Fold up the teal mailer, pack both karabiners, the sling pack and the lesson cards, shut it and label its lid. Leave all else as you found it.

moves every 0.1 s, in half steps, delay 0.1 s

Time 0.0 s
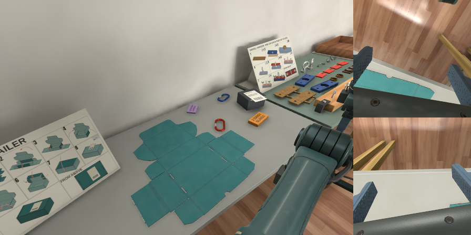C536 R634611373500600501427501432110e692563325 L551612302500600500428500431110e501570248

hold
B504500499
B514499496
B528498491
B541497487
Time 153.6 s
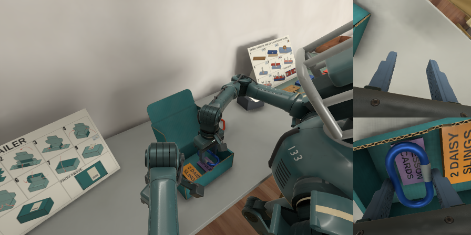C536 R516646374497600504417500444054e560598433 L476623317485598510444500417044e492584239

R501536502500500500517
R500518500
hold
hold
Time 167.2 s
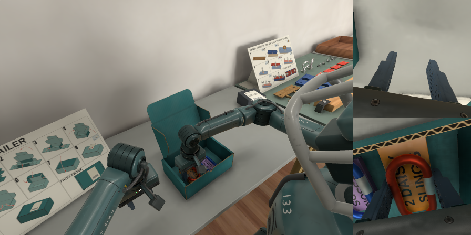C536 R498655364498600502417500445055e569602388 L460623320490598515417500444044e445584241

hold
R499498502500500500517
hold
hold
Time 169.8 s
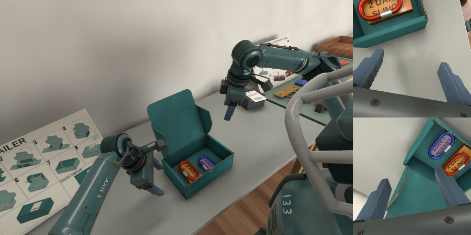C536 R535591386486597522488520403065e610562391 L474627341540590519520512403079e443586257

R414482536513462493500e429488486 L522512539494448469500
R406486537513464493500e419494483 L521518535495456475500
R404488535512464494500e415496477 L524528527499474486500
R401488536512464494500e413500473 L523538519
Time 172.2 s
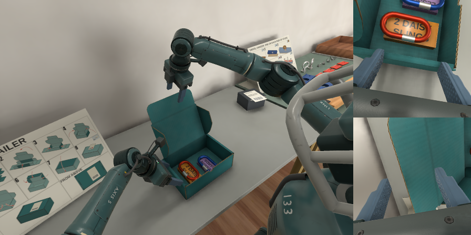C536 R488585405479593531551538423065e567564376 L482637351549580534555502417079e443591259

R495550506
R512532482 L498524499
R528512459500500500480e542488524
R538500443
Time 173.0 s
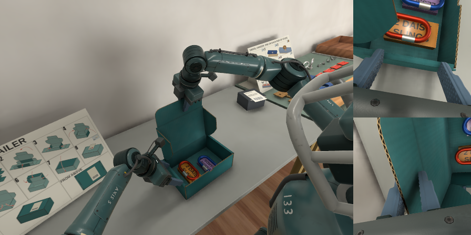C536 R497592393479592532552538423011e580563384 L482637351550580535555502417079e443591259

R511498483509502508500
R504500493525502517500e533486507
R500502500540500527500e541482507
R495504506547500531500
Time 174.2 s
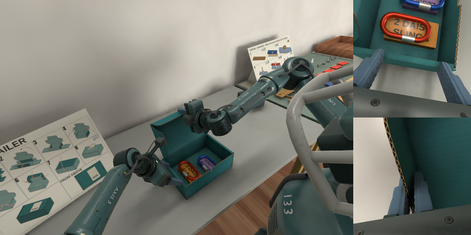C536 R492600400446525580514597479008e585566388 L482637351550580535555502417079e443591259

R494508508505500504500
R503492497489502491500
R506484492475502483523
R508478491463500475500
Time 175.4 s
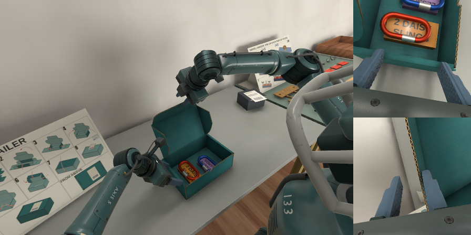C536 R495582396465578552543563435030e585557382 L482637351550580535556502417079e443591259

R456488560483500489500
R464502553491500492500
R480504530495500496500
R493502512
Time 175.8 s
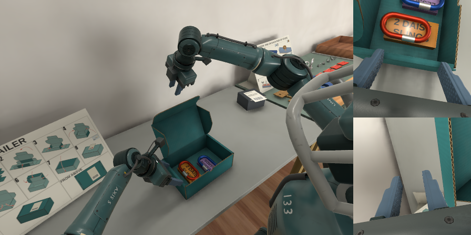C536 R489577405472586542548550428030e573559376 L482637351550580535555502417079e443591259

R495502506
hold
hold
hold
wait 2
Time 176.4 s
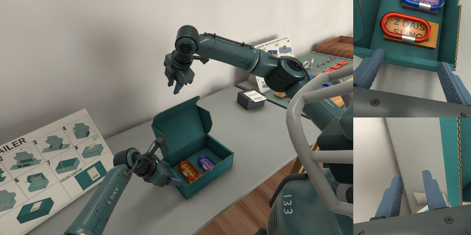C536 R488577406472587542548550428030e571559375 L482637351550580535555502417079e443591259

R496504505
hold
hold
hold
R495530506495500496520
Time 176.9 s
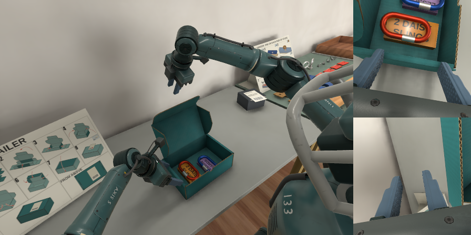C536 R488577406472587542548550428030e571559375 L482637351550580535555502417079e443591259

R492556506491500492500
R501556496489500491500
R513538477491500495500e519504515
R528520459494500498500
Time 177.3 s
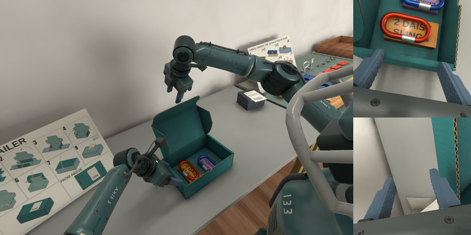C536 R489587404476590536550543425050e572563378 L482637351550580535555502417079e443591259

R538512443497500497500
R542514436497500497500
R542522436
R542530436e539494516
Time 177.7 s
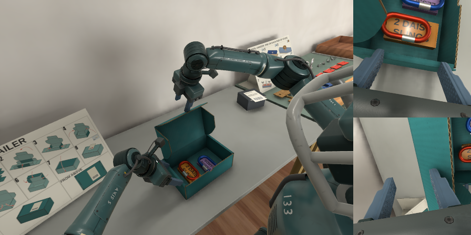C536 R498590391477591535550542424050e581561383 L482637351550580535555502417079e443591259

R542534439e535494513
R540542442e530500514
R534552448
R528560456
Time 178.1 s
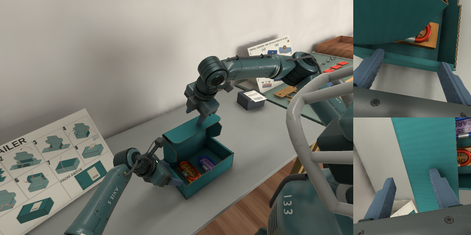C536 R506598378477591534550542424050e588561386 L482637351550580535555502417079e443591259

R525564463
R518564471497498497500
R514562480495500496500
R509564486495500496500e498518509
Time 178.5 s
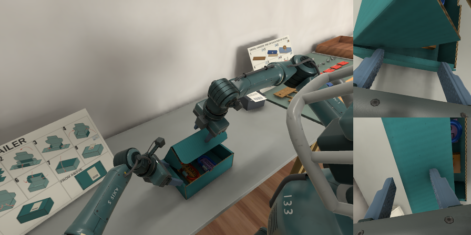C536 R511609372477592533551540424050e589564388 L482637351550580535555502417079e443591259

R505564491497500497500
R504564493
R502562494503500500500
R501556496509500505500
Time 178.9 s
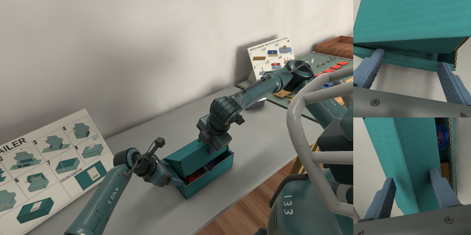C536 R513622368479593531552538423051e588568390 L482637351550580535555502417079e443591259

R502550494511500509500
R502538494497500497500
R502528494475500483500
R500524497462500474497
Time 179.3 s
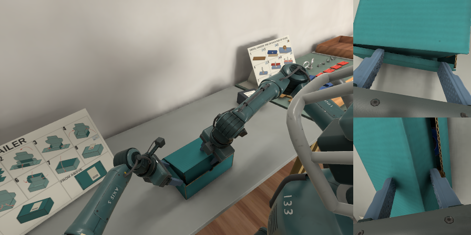C536 R515630366479593531552538423051e587572391 L482637351549580535556502417079e443591259

R498520499459500472509
R499518502457500470500e485532506
R499518502459500472500e482532503
R497520503468500479500e483528502
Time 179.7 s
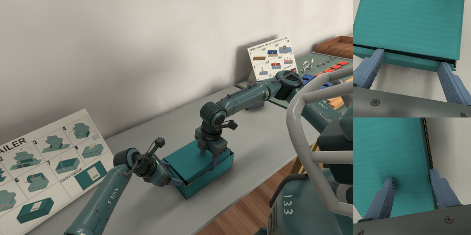C536 R516633365498600503556504417051e585578393 L482637351549580535556502417079e443591259

R496520502480502486500e490524502
R495514503489502494500
R496510505495500496500
hold
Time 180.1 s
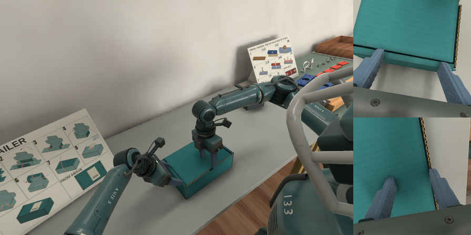C536 R516636364506599490555488418050e583583393 L482637351549580535556502417079e443591259

hold
hold
R496480507 L495498496
R500456510502500501486 L486472491
R517452524507502504500 L469448488
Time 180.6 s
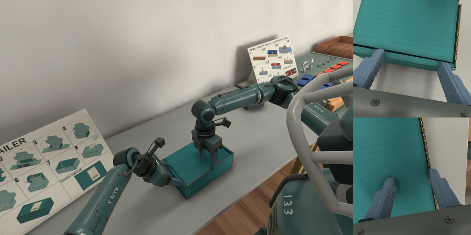C536 R516634365507599490555488418050e583581393 L481637351549581533555500417079e443590259

R540466540516504508500 L451444484497500503460
R557488560524504512500e579478518 L441454506483502512460
R567500570527504514500e594482517 L444464534468504520460
R575504576530506514500 L456470544470504522460
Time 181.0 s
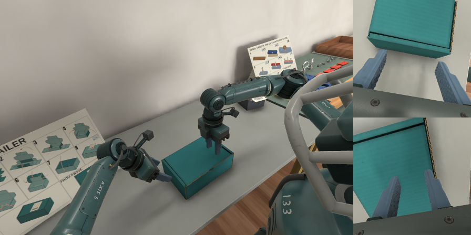C536 R523628373501600501554500416036e593577395 L472627349547584529555498417067e443587259

R576506575530506514500 L471480536479502516460
R574504573530506514500 L485490519488502508460
R574502573530506514500 L497498507495500503460
R573502575530506514500
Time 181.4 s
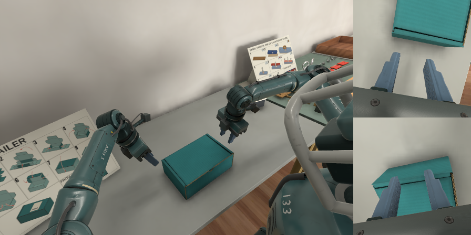C536 R539629389491597523549524416036e615578398 L465622356537592513554490416031e447580275

R573502575530506514500e604520484
R576502575531506512500
R574500573533506514500
R573500572530506514500
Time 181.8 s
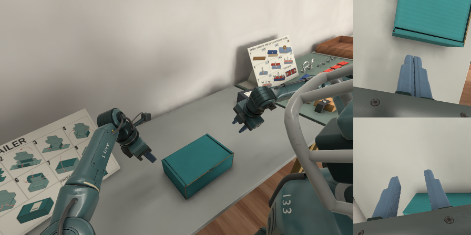C536 R555629405483588544542548422036e638583395 L465622356537592512554489417000e447580276

R573500572530506514500
R576500572530506514500
R576500572530506514500
R577498573530506514500
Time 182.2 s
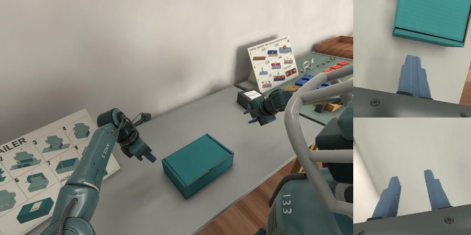C536 R573629422476571566531570435036e663596382 L465622356537592512554489417000e447580276

R577498573531506515500
R576498572531506515500
R577498573531506515500e551534428
R578496572530506514500e539532436
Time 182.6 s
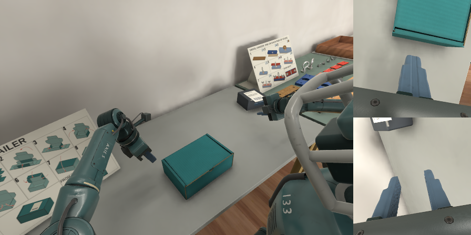C536 R590629437472552581520585452036e677603366 L465622356537592512554489417000e447580276

R575496569530506514500
R566496561528506513500
R555498550522504511500
R533498529512502507500
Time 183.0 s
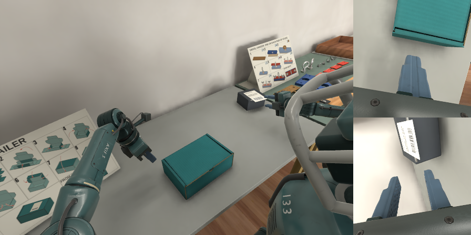C536 R604628450472533590511594468036e681607359 L465622356537592512554490417000e447580276

hold
R500500500
hold
R499504504
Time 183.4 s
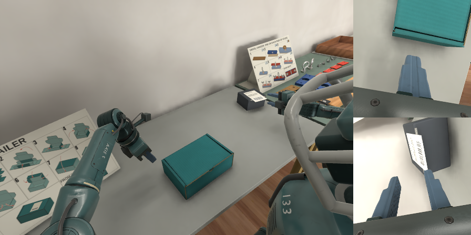C536 R608628453472528592507596473036e682608356 L465622356537592512554489417000e447580276

R492524522504500501500
R487546541509500502500
R484552549510500503500
R484542549509500502500
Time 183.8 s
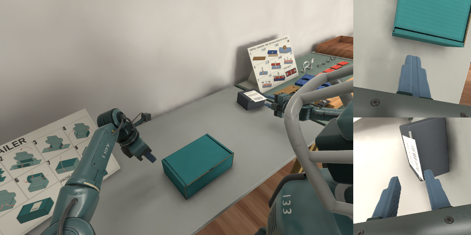C536 R606634459472524593507597477036e680607361 L465622356537592512554489417000e447580276

R485524544
R487512541
R492504529
R495502516
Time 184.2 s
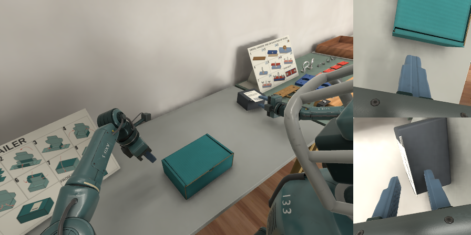C536 R603639469471520594506598480036e672603372 L465622356537592512554489417000e447580276

R498502506
R500500503
hold
R500500500500500500464
hold
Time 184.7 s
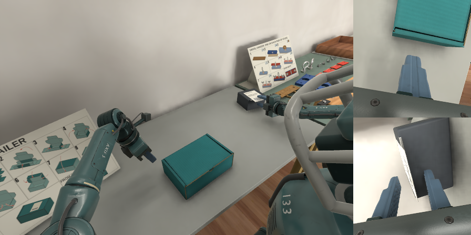C536 R603639470472521594506598480036e672603373 L465622356537592512554489417000e447580276

hold
hold
hold
hold
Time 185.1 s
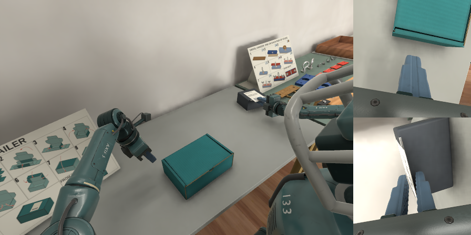C536 R603639470472521594506598480008e672603373 L465622356537592512554489417000e447580276

R500504500
hold
hold
hold
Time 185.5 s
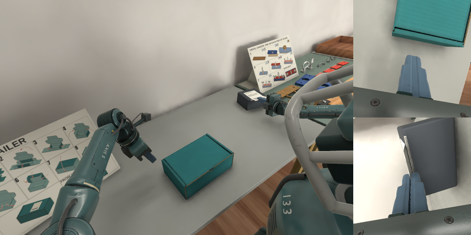C536 R603638470472519594506598482000e672603373 L465622356537592512554490417000e447580276

hold
hold
R501508498
R501494496490500497500
R503472490485500496500
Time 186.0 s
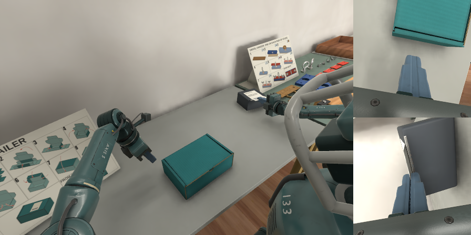C536 R603638470472520594506598481000e672603373 L465622356537592512554489417000e447580276

R506448479485500496500
R508436471485500496500
R508440471488500496500
R507452475490500497500
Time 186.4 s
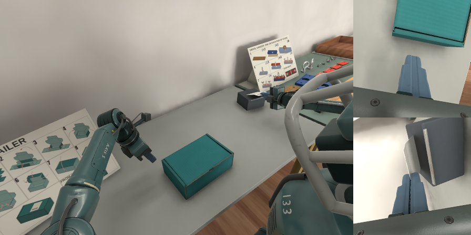C536 R605625465473531591509595470000e676605367 L465622356537592512554489417000e447580276

R504472485
R501488496
hold
R500500500
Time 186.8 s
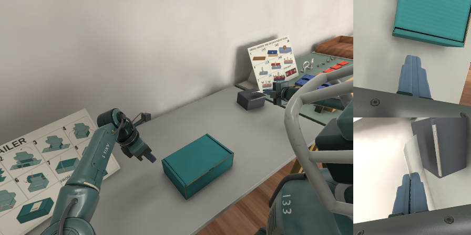C536 R605622463473534590509594467000e677605365 L465622356537592512554489417000e447580276

R494500495500498500500
R466498475498494499500
R433492453497492497500
R417490440494490498500
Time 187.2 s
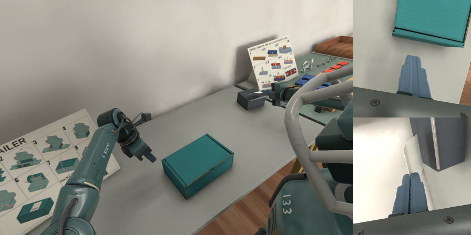C536 R598621458470535589511594467000e676604367 L465622356537592512554489417000e447580276

R414492438493488497500
R414492438493488496500
R414490441493488496500
R416492439494488498500
